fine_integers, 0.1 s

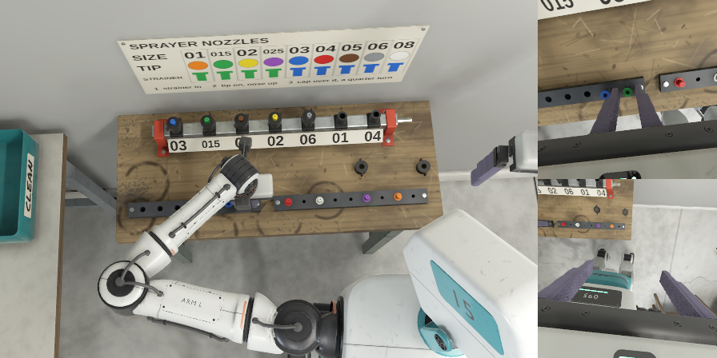R 300 -100 494, 0 0 -100, 0 -100 0, 128. L 332 365 45, 0 0 -100, 11 -99 0, 30. Base. Camera 46 279 1399, 25 2 -97, 6 -100 -1
30023,-9993,49411,-31403,0,10,12800,33215,36496,4515,31364,1805,-63,2994,0,0,0

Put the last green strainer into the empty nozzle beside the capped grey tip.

30000,-9993,49415,-31406,-3,7,12800,33215,36477,4519,31370,1768,-57,1494,-4,2,3
